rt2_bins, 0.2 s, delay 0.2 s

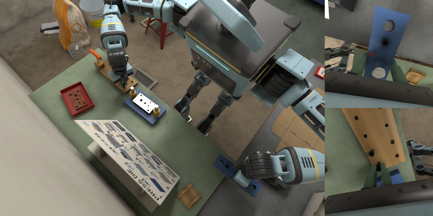R 411 -303 60, -1 -1 -100, -99 14 1, 12. L 360 387 85, 1 0 -100, 99 11 1, 56. Base. Camera 690 226 938, -34 -29 -89, -72 70 4

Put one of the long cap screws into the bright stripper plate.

0 127 132 152 128 128 197 235 128 128 128 128 128 128 149 128 128 128
